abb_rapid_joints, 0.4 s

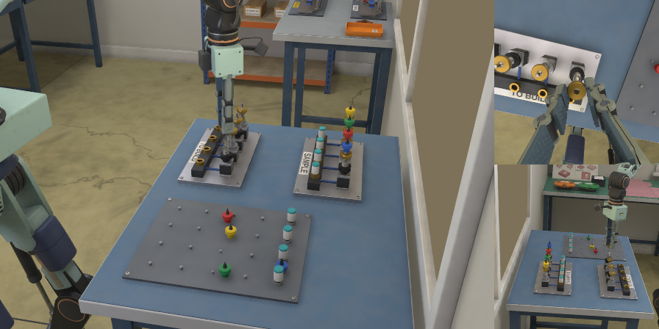R joints -1 42 44 96 -34 55 -159, 475 273 137, 0 1 -100, 58 -81 0, 25. Torso joints 398. Base. Camera 863 -750 673, -27 82 -51, 95 31 0
MoveAbsJ [-0.7,42.3,43.7,96.1,-34.2,55.4,-158.6], vmax, fine, tool0;
g_MoveTo 24.9;
Set_torso [398.1];
Set_base [0.0,0.0,0.0];

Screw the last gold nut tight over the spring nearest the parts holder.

MoveAbsJ [-1.0,42.9,43.2,96.2,-34.6,54.7,-158.2], vmax, fine, tool0;
g_MoveTo 17.3;
Set_base [-0.2,0.0,0.0];
